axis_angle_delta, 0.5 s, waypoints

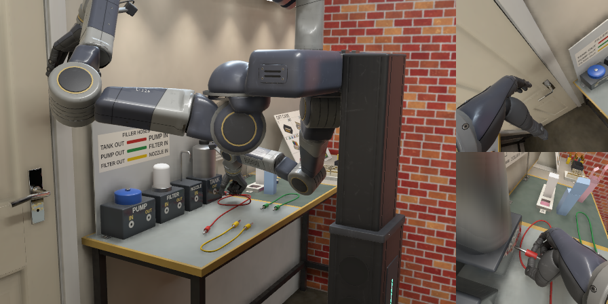R 580 -504 27, 41 12 -91, -4 -99 -15, 3, tips 17 34 106, 18 59 107, 6 45 63, -10 43 56, -22 42 51. L 521 204 478, 0 0 -100, -100 0 0, 96, tips 15 12 123, 21 -106 124, 4 -106 125, -13 -107 122, -28 -104 102. Base. Camera -430 1026 534, 54 -82 -18, -84 -55 1

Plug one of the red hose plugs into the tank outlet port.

right position: -0.6 0.0 0.0; rotation: -0.07 0.29 0.95 4.6; gripper: 0.0; thumb: 0.1 0.2 -0.1; index: 0.1 -0.5 -0.2; middle: 0.0 0.0 0.1; ring: 0.0 0.0 0.0; little: 0.0 0.0 0.0
left position: 0.0 0.1 0.0
base: 0.0 0.0 0.0
